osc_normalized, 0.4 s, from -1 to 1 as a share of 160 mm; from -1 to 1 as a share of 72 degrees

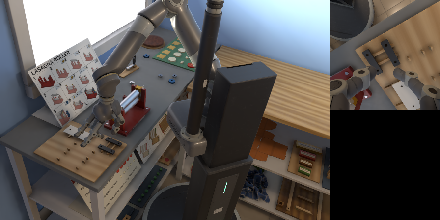R 150 444 963, 2 2 -100, -16 99 1, 31, tips 0 -28 176, 30 117 163, 0 26 178, -30 123 158. Base. Camera -822 657 1870, 71 -35 -62, -38 -92 8

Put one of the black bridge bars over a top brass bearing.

[-0.093, 0.072, -0.189, -0.019, 0.011, 0.388, 0.59, 0.000, 0.000, 0.000, 0.000, 0.011, -0.012, 0.000, 0.000, 0.000, 0.000, 0.000, 0.000, 0.000, 0.000, 0.000]
